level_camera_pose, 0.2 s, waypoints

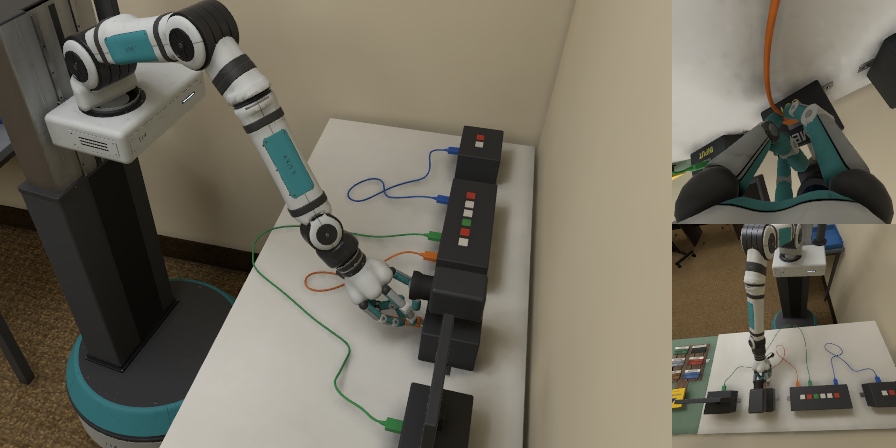R 132 962 821, 63 75 -20, 73 -66 -17, 49, tips 0 28 100, 11 -3 148, 20 28 147, -20 28 147, -7 -4 148. Base. Camera 1012, 0 66 75, 100 0 0
R533741455563575480573434483049t500500500i500500500m500500500r500500500l500500500 B500500500

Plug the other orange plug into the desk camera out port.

R534740455564574480573433484049i484510488r500499500l515513487
